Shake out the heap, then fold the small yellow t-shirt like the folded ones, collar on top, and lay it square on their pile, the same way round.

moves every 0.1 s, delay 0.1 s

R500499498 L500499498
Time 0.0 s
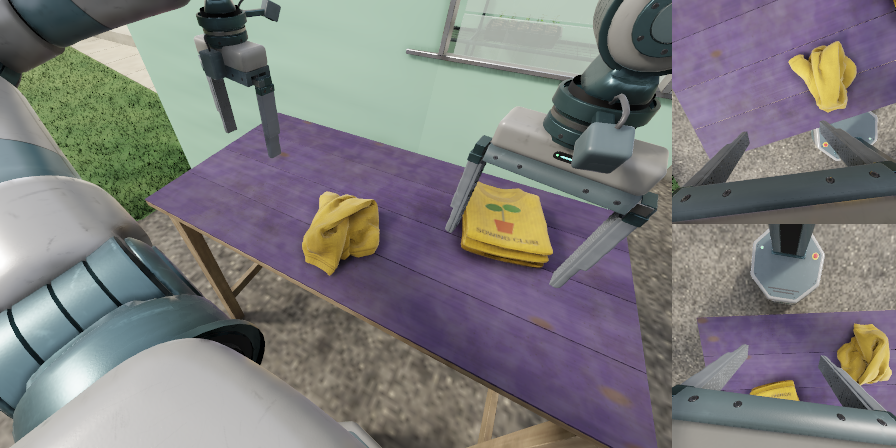C547 R558579310500600500425500566128e628523263 L461578379500600500575500434128e385529346 E541547

B500503501
B501512505
B503524510
B504537515
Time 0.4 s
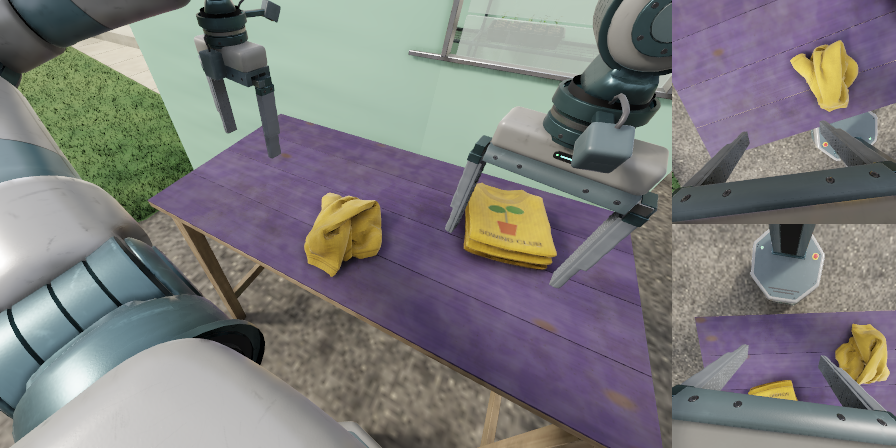C546 R558579311499600500425499566128e626523264 L460577379499600500575501434128e383530347 E541547

B505547519
B506554522
B506559525
B506562526
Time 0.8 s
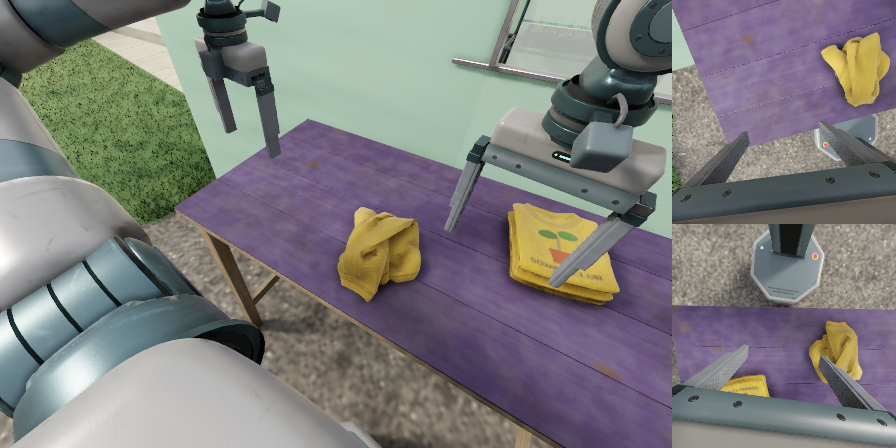C547 R558579310500600500425500566128e627523263 L460578379500600500575500434128e384530346 E541547

B506562526
R500499498 B506559525
B506554523
B505546519
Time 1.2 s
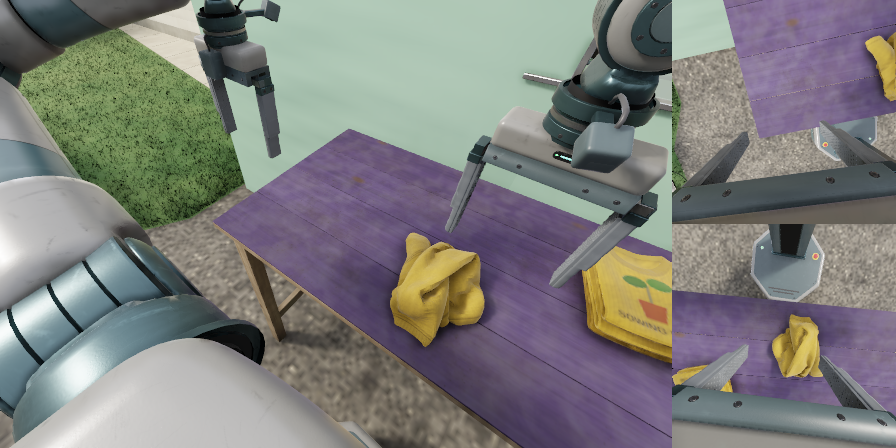C547 R558579310500600499425500566128e628523262 L461578378500600500575500434128e385529345 E541547

B504537515
B503526511
L501497497 B502513506
hold
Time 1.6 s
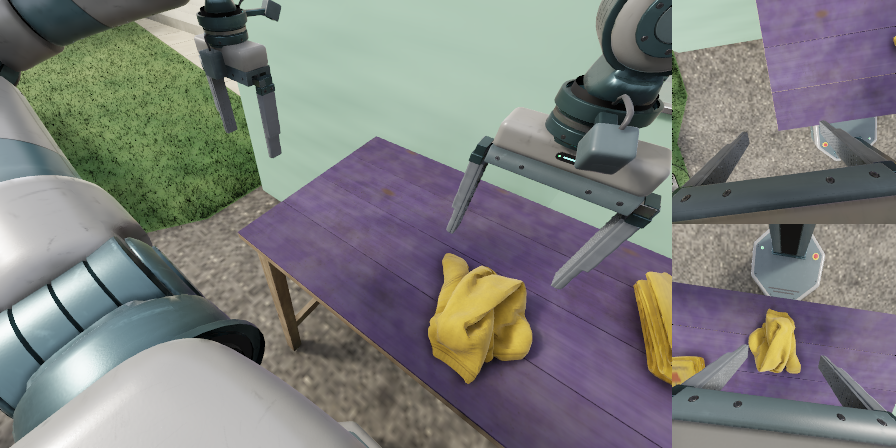C547 R559579310500600499425501566128e629523261 L461578378500600500575500434128e386529345 E541547

hold
hold
hold
hold
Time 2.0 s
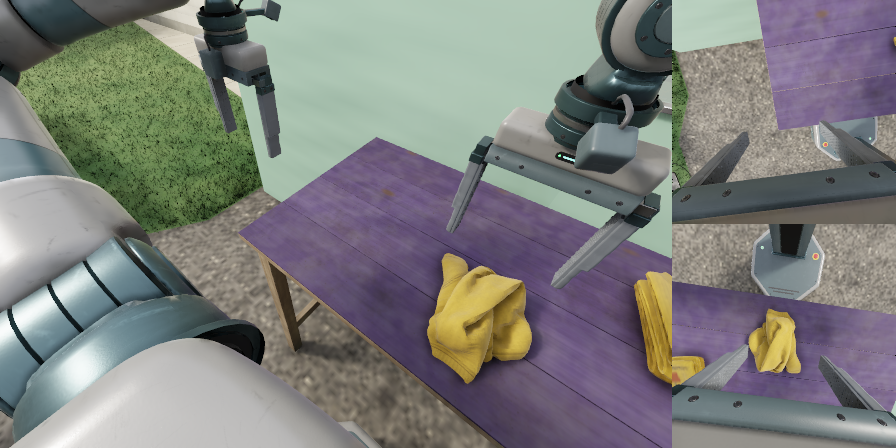C547 R558579310500600500425500566128e627523263 L461578379499600500575500434128e384529346 E541547

hold
hold
hold
hold
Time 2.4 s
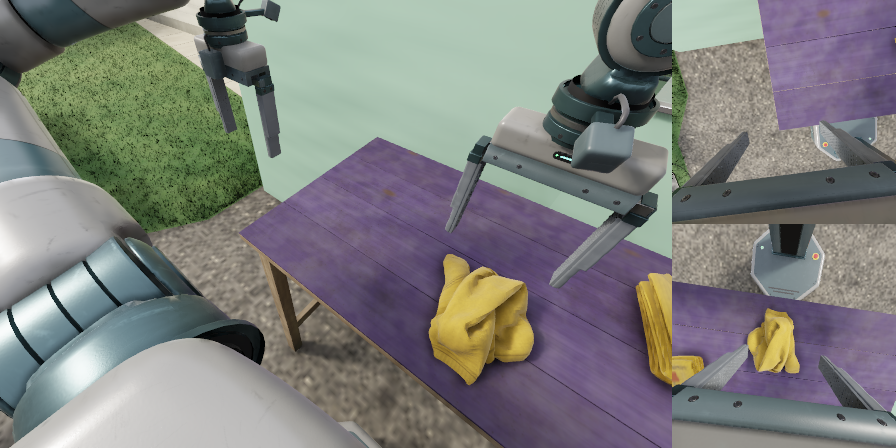C547 R558579310500600500425500566128e628523262 L461578379500600500575500434128e385529346 E541547

hold
hold
hold
R500495498e500497501 L500494498e501494500
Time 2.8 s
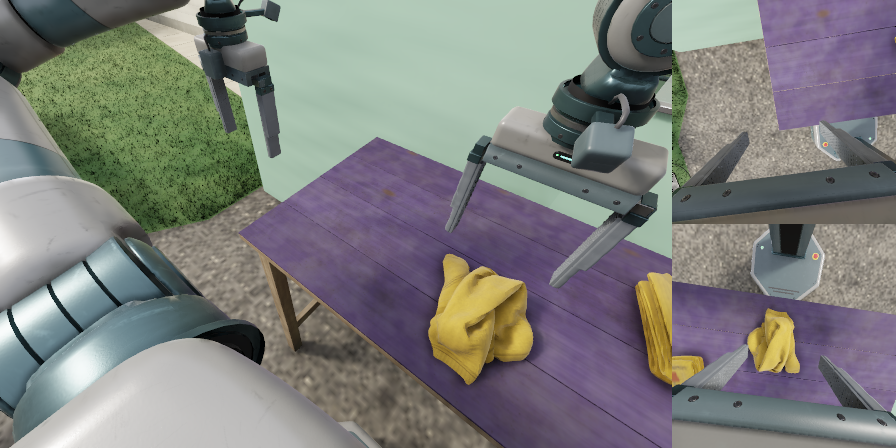C547 R558579310500600500425500566128e628523263 L461578379500600500575500434128e385529346 E541547

R500488498e500490501 L500487498e501487500
R500479498e500481501 L500479498e501479500
R500472498e499475501 L500472498e501472500
R500468498e499472500 L500468498e502468500
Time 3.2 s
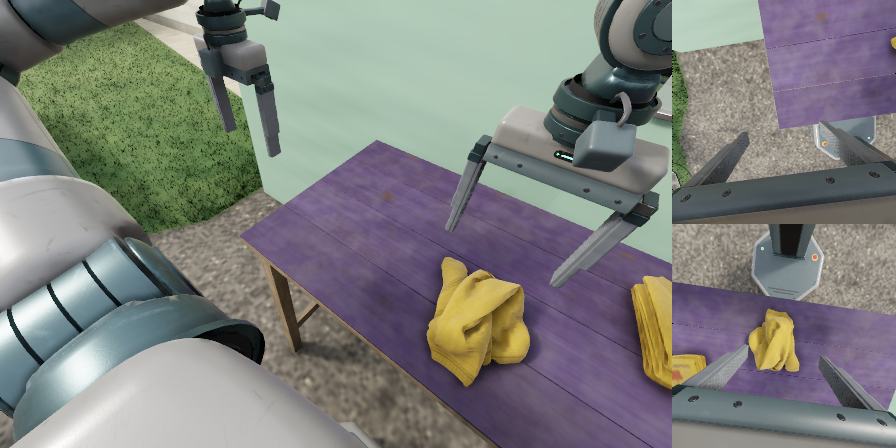C547 R558579310500600500425500566128e627524262 L461578379500600500575500434128e385530346 E541547

R500469499e499473501 L500468499e502469500
R501470499e499473501 L500470499e501470500
R501472499e499474501 L500472499e501472500
R500475498e500476501 L500475498e501474500
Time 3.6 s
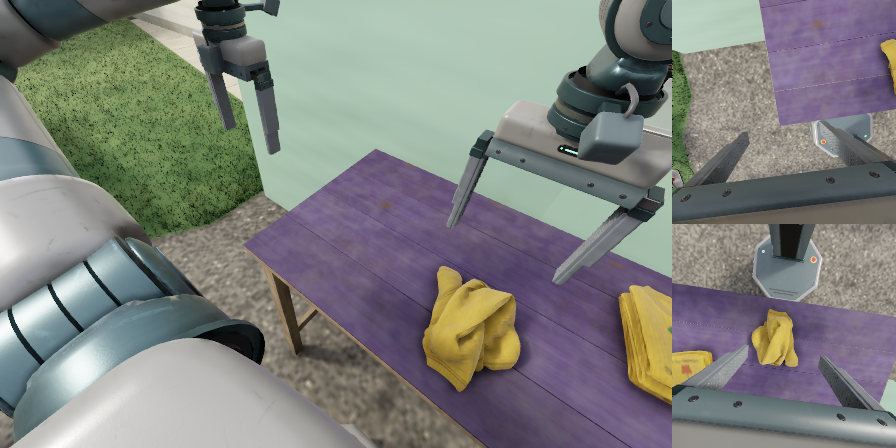C547 R558577310500600500425500566128e627522262 L461576379500600500575500434128e385528345 E541547

R500476498e500477501 L500475498e501475501
R500474498e500476501 L500473498e501473500
R500474499e500476501 L500474498e501474501
R500474498e499476501 L500474498e501473500
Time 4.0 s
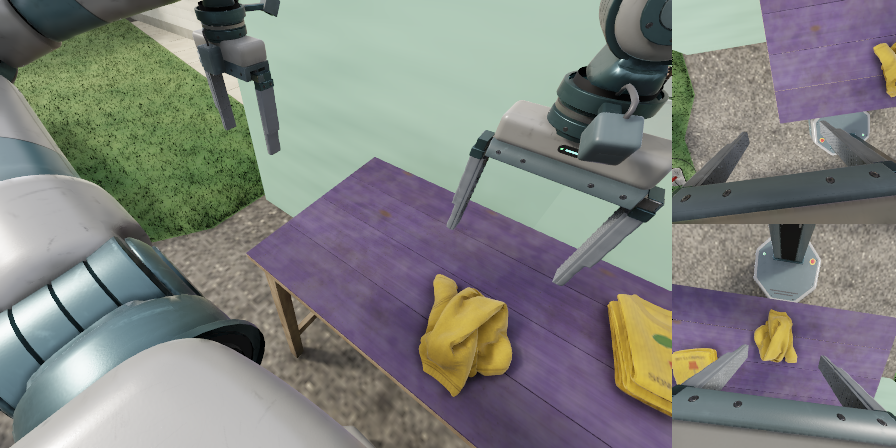C547 R558577310500600500425500566128e627522262 L461576379500600500575500434128e385528345 E541547

R500476498e500477501 L500476498e501475501
R500479498e500479502 L500478499e500478501
R500485499e501484502 L500485499e500484502
hold
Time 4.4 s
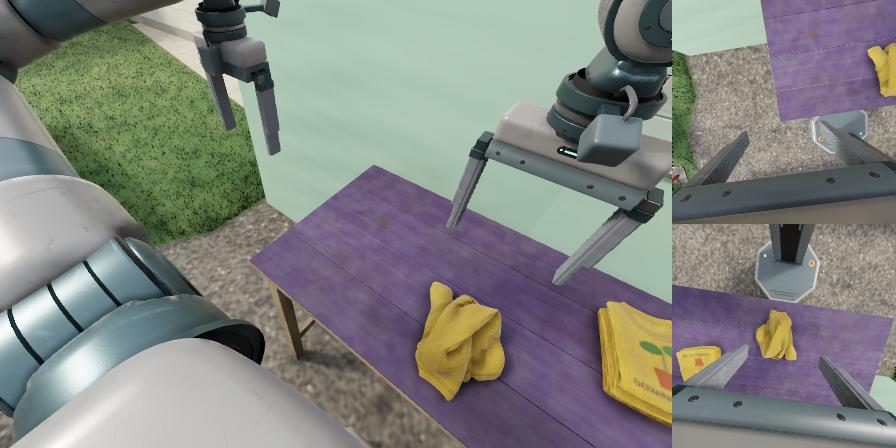C547 R558578310500600500425500566128e627523262 L461577379500600500575500434128e385529346 E541547

L500497498
hold
hold
hold
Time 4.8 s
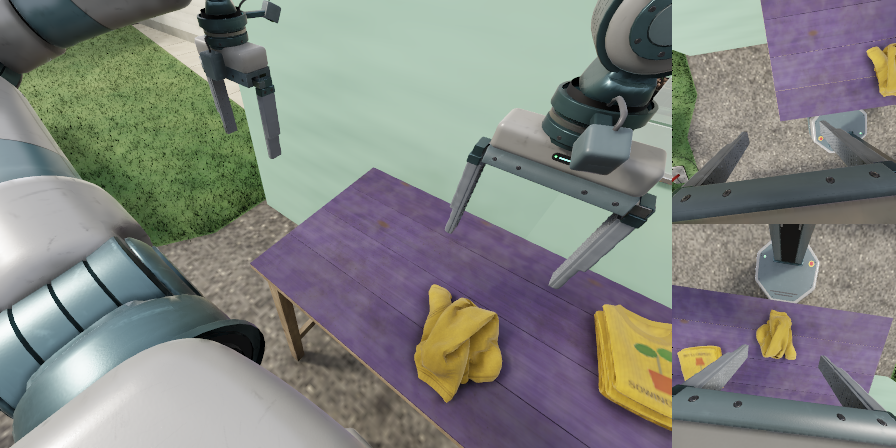C547 R558579310500600500425500566128e627523262 L461578379500600500575500434128e385530346 E541547

hold
R500499498 E493502
E471508
E438517
E405526
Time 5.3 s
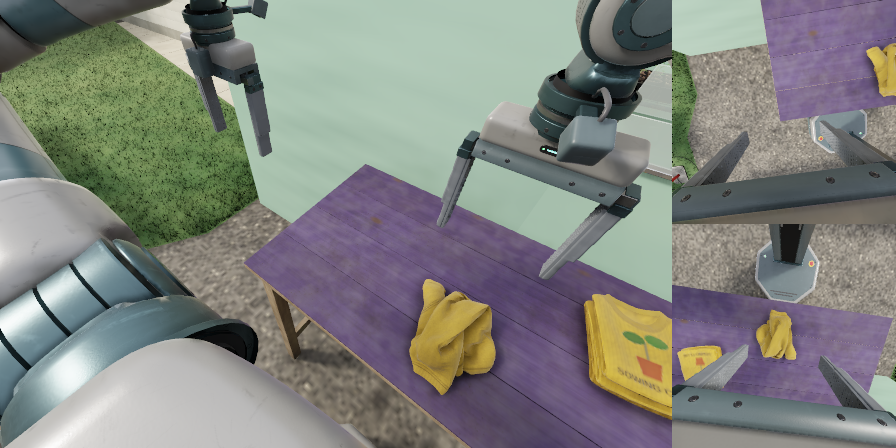C548 R550579315500600500419500558128e624523275 L447578374500600500581500442128e374529334 E535548

E383532
E380533
E395528
E428519
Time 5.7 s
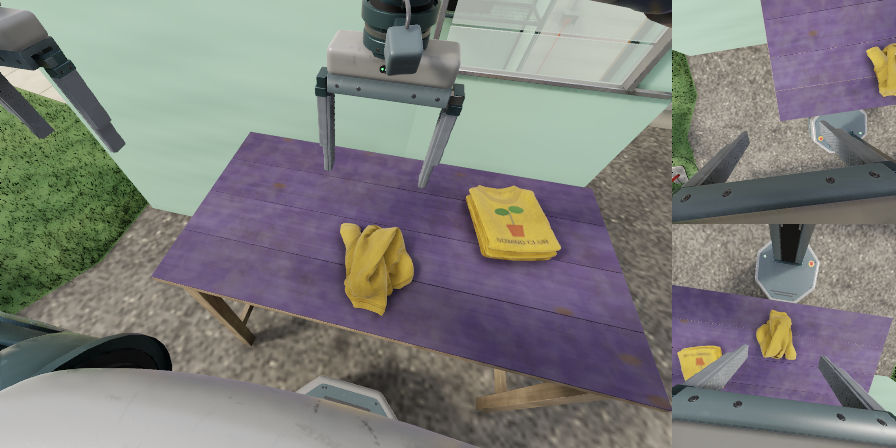C556 R506576330500600500401500514128e590520328 L387575335500600500599500486128e341527266 E508556

hold
hold
hold
hold
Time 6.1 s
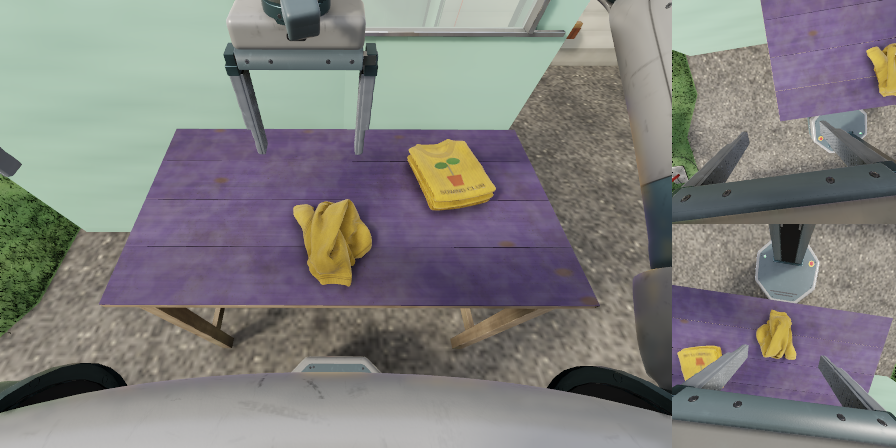C558 R493576330500600500400500501128e577520339 L375575319500600500600500499128e338526244 E500558

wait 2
R506502499500503500500
R511506498500506500494
R516509498500509500500
R519511498500511500496
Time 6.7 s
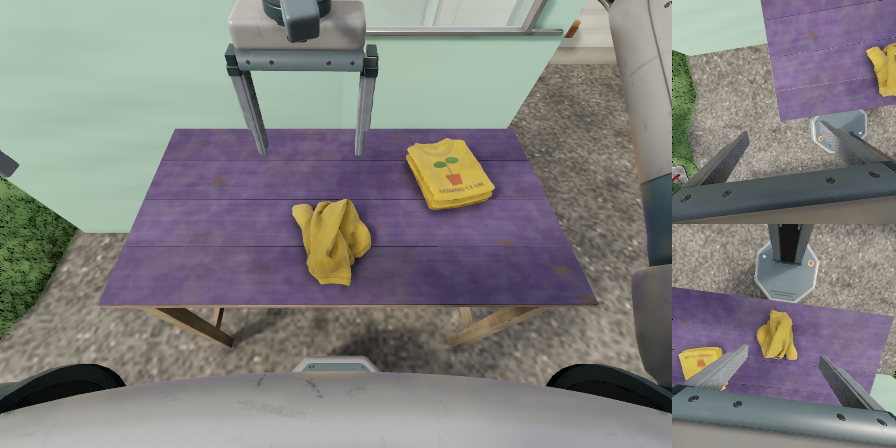C558 R495577330500600500400500505122e580521339 L375575319500600500600500499128e339526244 E500558

R521512498500512500500
R524515498500514500494
R526517497500515500500
R528518497500517500495
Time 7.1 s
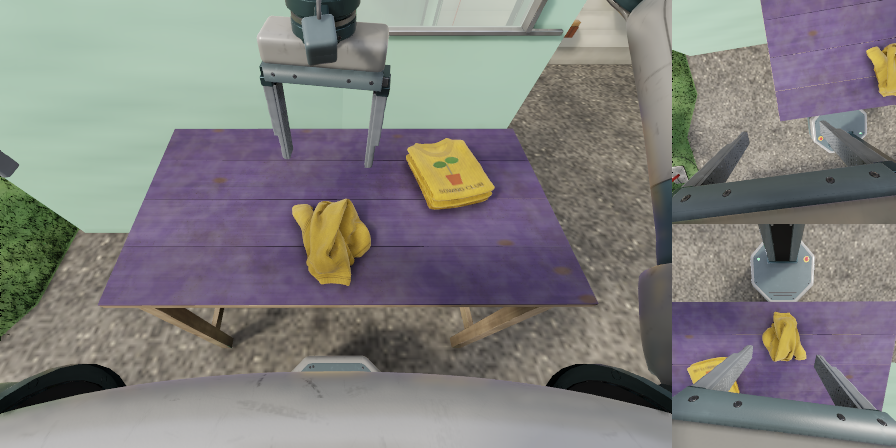C558 R502582330500600500402500520112e587523338 L374575319500600500600500499128e338526244 E500558

R530519497500518500500
R532520498500519500493
R534521498500520500500
R534522497500521500494e534510490
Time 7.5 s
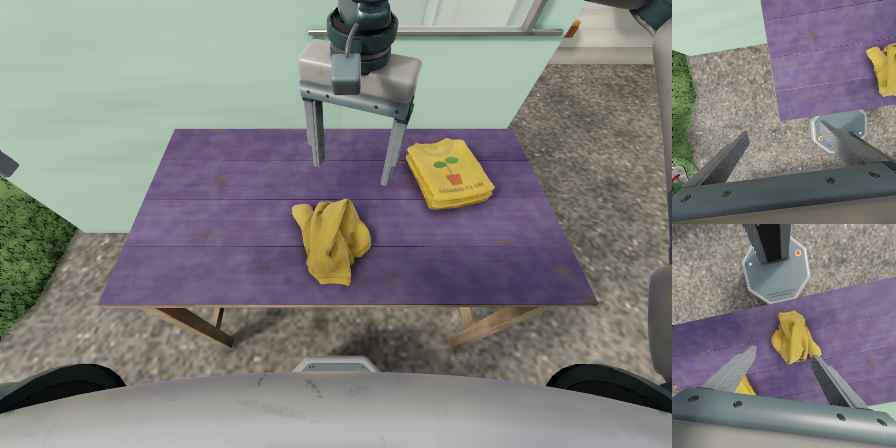C558 R510588329500600500407500538100e595526337 L374575319500600500600500499128e338526244 E500558

R535523497500521500500
R536523497500522500494
R536523497500522500500
R537523497500522500493
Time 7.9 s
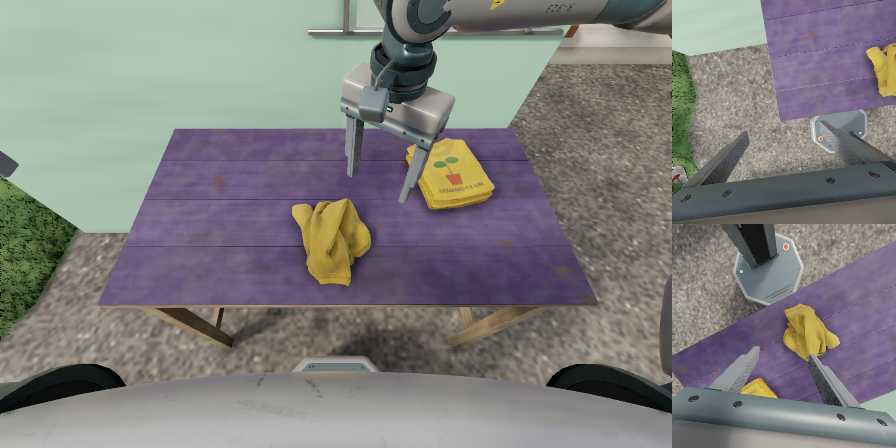C558 R524597329500600500422500563088e610531332 L374575319500600500600500499128e338526244 E500558

R537523497500522500500
R536523497500521500494
R534522498500521499500
R533522497500520499495
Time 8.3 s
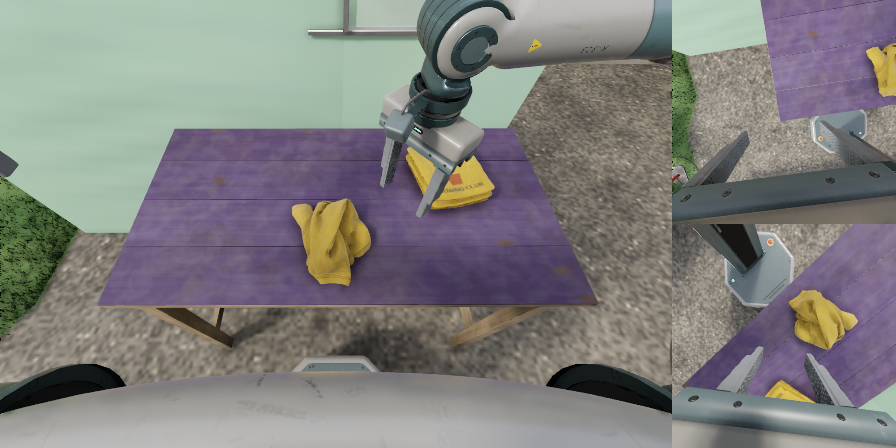C558 R536605328499600500441500581075e622537325 L374575319500600500600500499128e338526244 E500558

R531520498500519499500e528512482
R530519497501518500496e528510480
R529518497500517500500
R526517497500516500496
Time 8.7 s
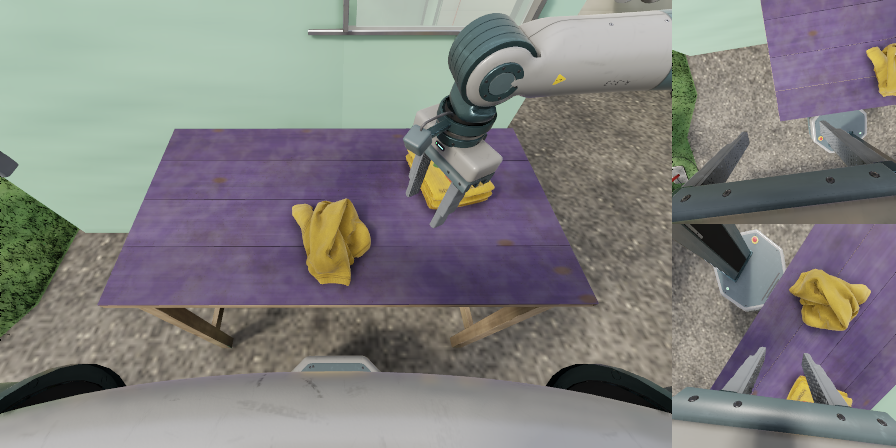C558 R546612327500600500461500592066e632541319 L374575319500600500600500499128e338526244 E500558

R524515498500514500500
R521513498501512500500
R518511498500511500500
R516509498500509500500
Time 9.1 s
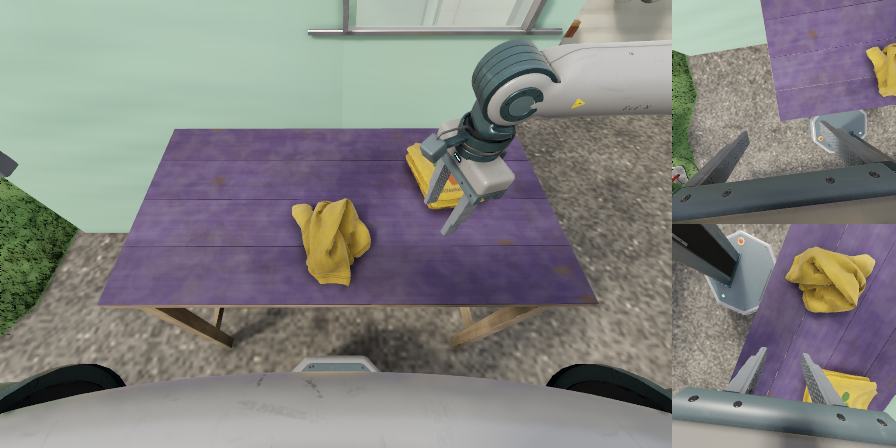C558 R554618327500600500477500597062e638545313 L374575319500600500600500499128e338526244 E500558

R510506499500506500500
R506503499500503500497
R502500499500501500497
R501499499500500500497
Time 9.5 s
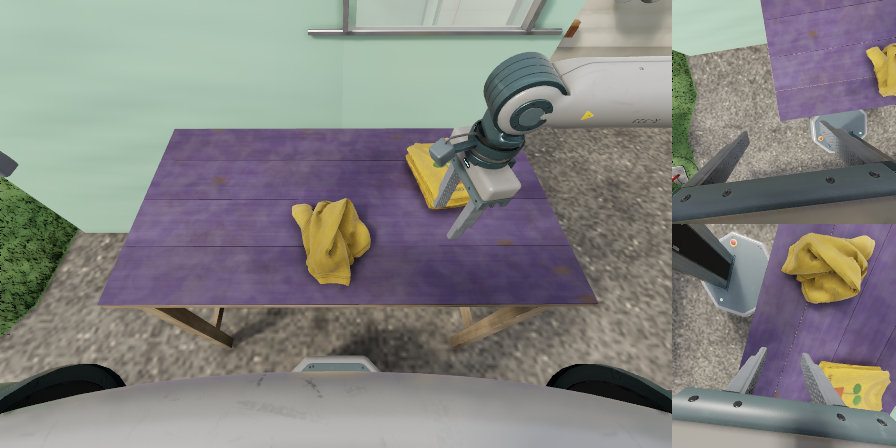C558 R557620327500600500484500599059e640546311 L374574319500600500600500499128e338526244 E500558

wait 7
R501499498
L500501498
L500503498500501500500
L500507498500502499500e499504499
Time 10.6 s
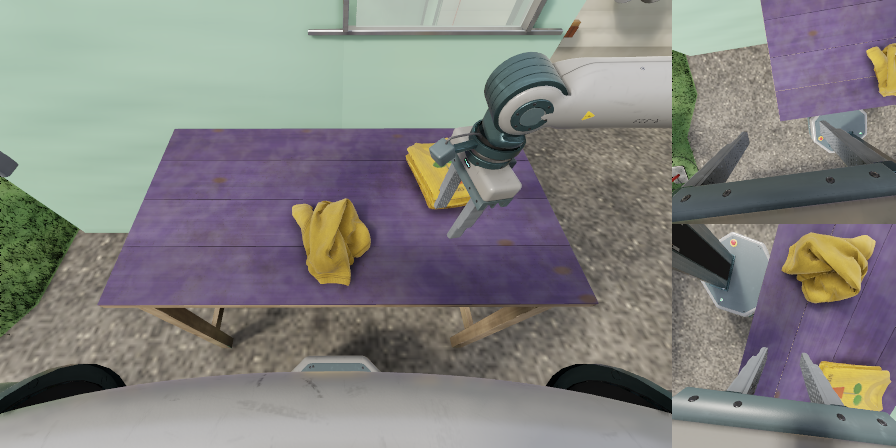C558 R557620326500600500483500599059e640546311 L374575319500600500600500499128e338526244 E500558

L501511498500503498500e498508498
L501515498500504498500e498510499
L502518498500505497500e497515499
L503522498500506497500e497517499
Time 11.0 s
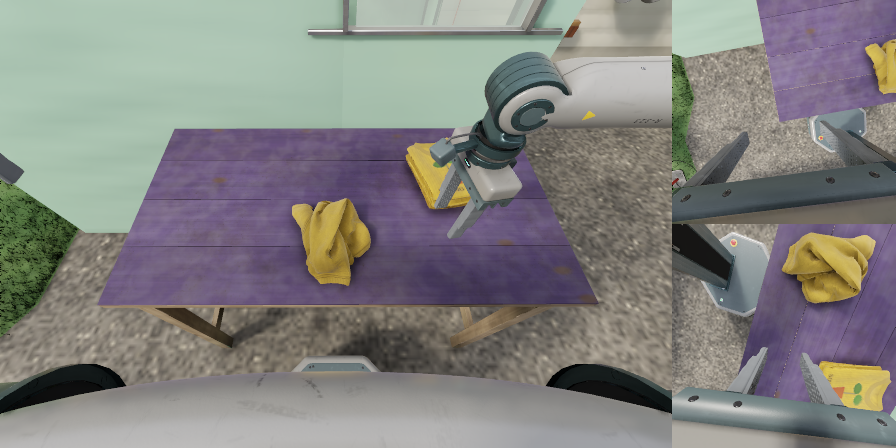C558 R557620326500600500483500599059e641546311 L374579318502600499600498495128e337531244 E500558

L506526498500507496500e497521501
L508529499500508496500e497523502
L511531500500510496500
L514534502501511495500e497529506
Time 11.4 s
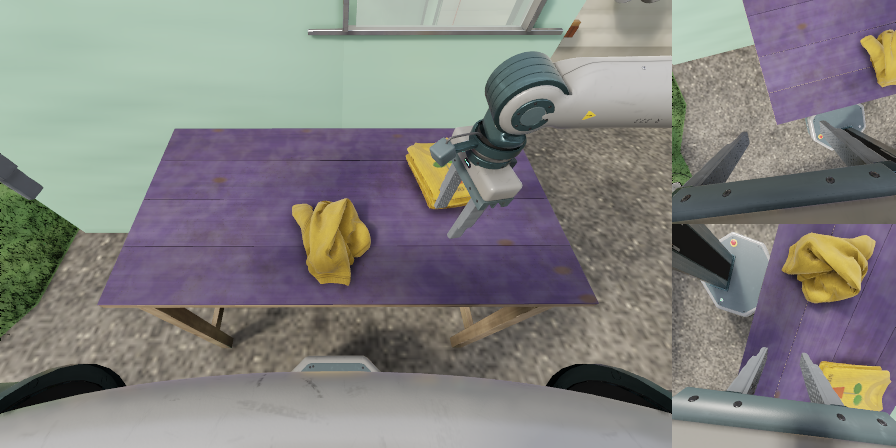C558 R557619326500600500483500599059e641546311 L376588319507600499599493487128e336539244 E500558

L518536503501513495500
L523537504501515494500
Re500500499 L528538505501517495500e501539518
L532538507502519495500e503539522
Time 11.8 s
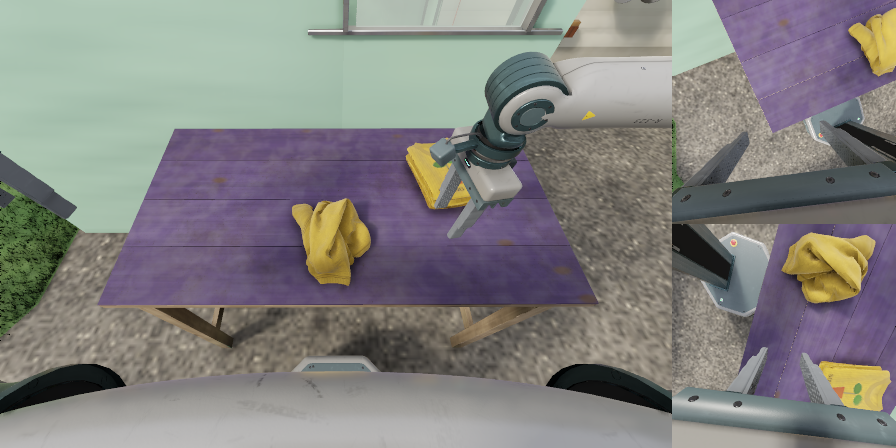C558 R557620326500600500483500599059e641546311 L382601320513599498595487471128e336551248 E500558

L537536509502521495500e504536525
L542534510503522495500e507536530
L545532511503523495500e509532534
L548530511504524496500e511528537
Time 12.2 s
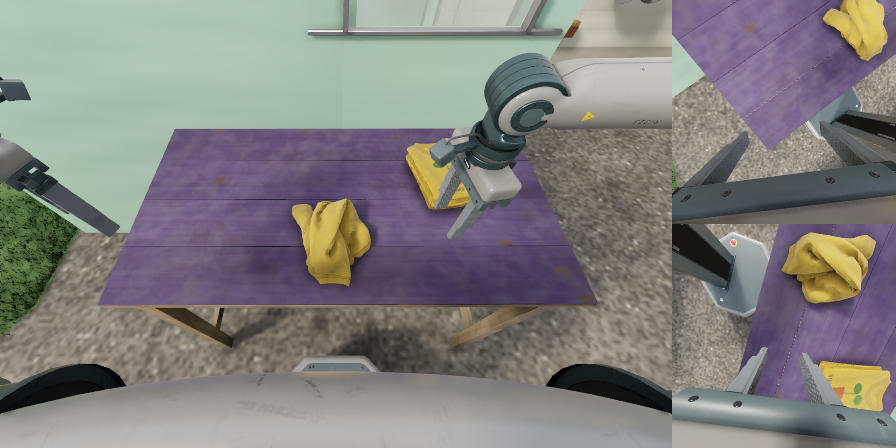C558 R557620326500600500483500599059e641546311 L395614323518598496584482448128e338562257 E500558

L550528511504526497500e513524541
L551524510505527498500e514520542
L551521509505528498500e516514544
L550519507505528499500e517511544
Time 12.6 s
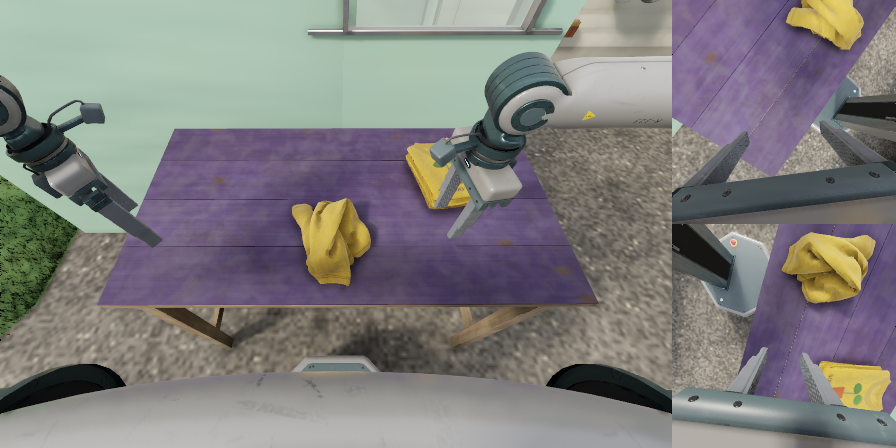C558 R557620326500600500483500599059e640546311 L411624327520598494563483424128e342570270 E500558

L548516506505528500500e518507544
L546514504506528501500e520504544
L542512503506527502500e520498543
L538511502506527502500e521495541
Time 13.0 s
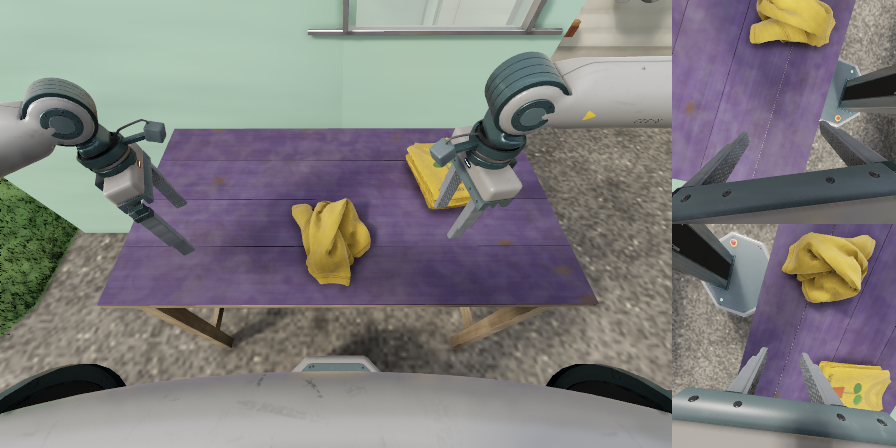C558 R557620326500600500483500599059e640546311 L426630329518598494538487408128e347571282 E500558

L533509501505526503500e520491539
L529507500505525504500e520488537
L525506499505523504500e520486534
L521505499504521504500e520486531
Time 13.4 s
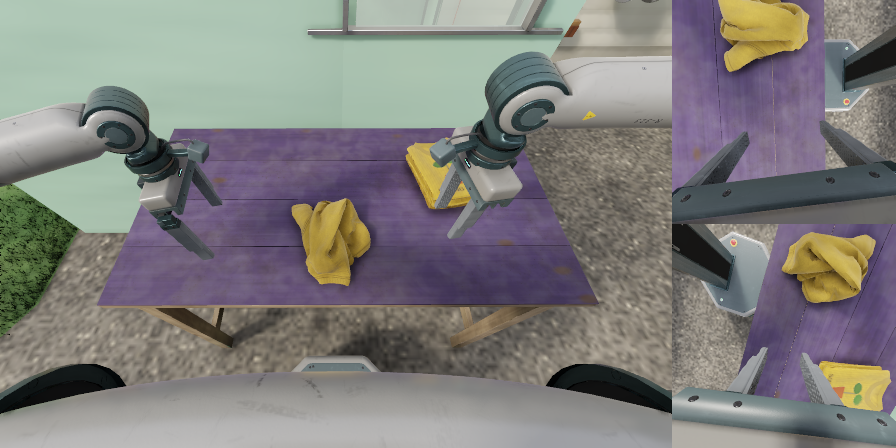C558 R557620326500600500483500599059e640546310 L438633330513599495508494400128e354569295 E500558

L516504499504519504500e519485527
L512503499503518505500e516486524
L509503499503516505500e514484521
L508502499503514504500e513485518
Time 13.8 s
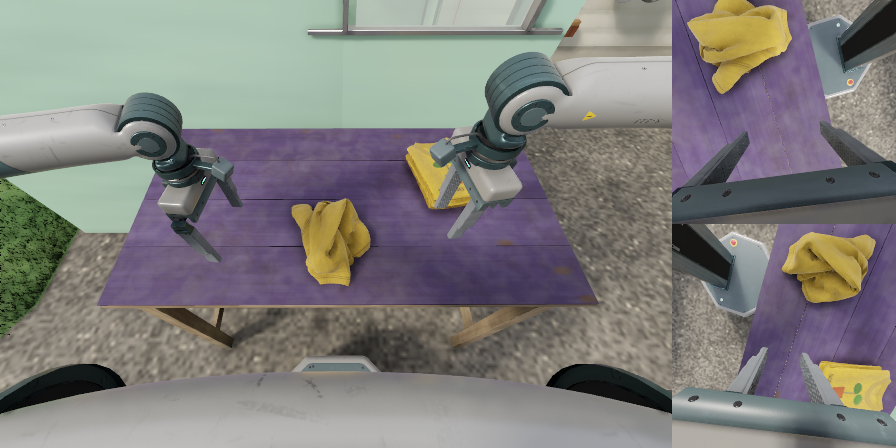C558 R557620326500600500483500599059e640546310 L444635330506600497481498402128e361562307 E500558

L506502498502511504500e510487515
L504501499502509503500e508491511
L502500499501507502500e507494508
hold
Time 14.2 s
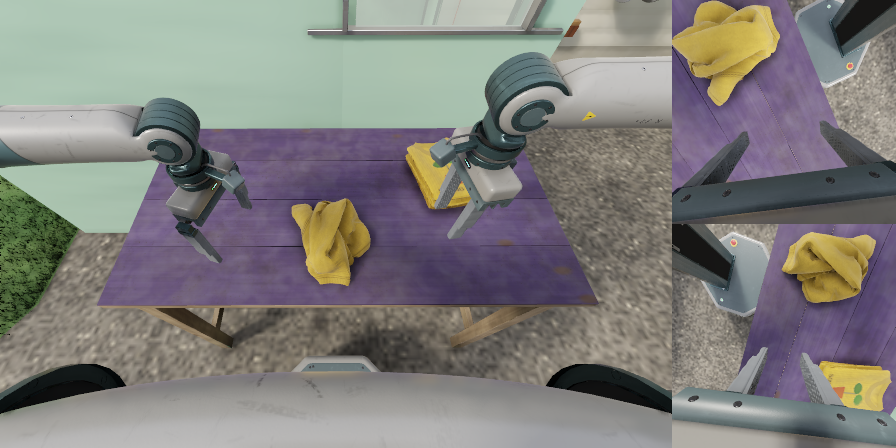C558 R557620326500600500483500599059e640546310 L446636330501600500468500405128e364558311 E500558

L500499499500502501500
hold
hold
hold
